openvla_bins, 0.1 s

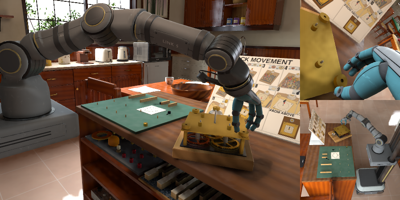R 243 69 571, -2 97 26, 91 -9 40, 32, tips 13 17 105, 20 62 105, 5 62 105. Base. Camera 323, 1 -97 -26

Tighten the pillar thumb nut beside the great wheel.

128 130 129 128 128 128 101 128 128 128 128 128 128 128 128 128 128 128 128
